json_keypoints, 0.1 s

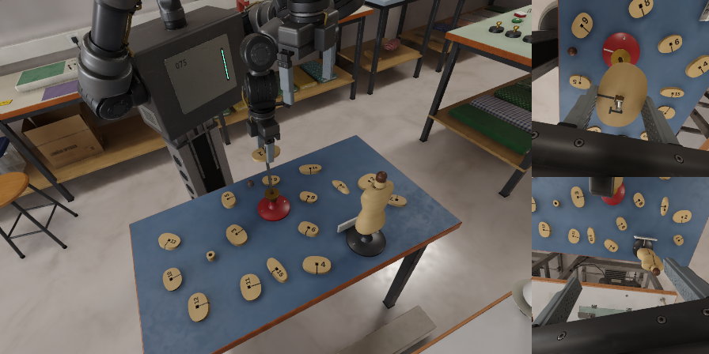R 527 -1 534, 0 0 -100, 0 100 0, 110. L 363 -3 271, -2 -6 -100, 94 -34 0, 57. Base. Camera 861 -409 809, -56 44 -71, 70 71 -11
{"right": {"points": [527.3, -0.9, 654.3, 527.3, -65.8, 534.2, 527.4, 64.2, 534.4]}, "left": {"points": [365.2, 5.1, 390.6, 398.7, -15.5, 270.9, 326.4, 10.4, 270.8]}, "base": [0.0, 0.0, 0.000]}

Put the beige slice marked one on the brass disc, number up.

{"right": {"points": [527.8, 0.9, 653.9, 527.9, -64.1, 533.9, 527.9, 65.9, 533.9]}, "left": {"points": [373.5, 27.5, 370.7, 397.4, -13.0, 254.4, 328.8, 11.6, 254.6]}}
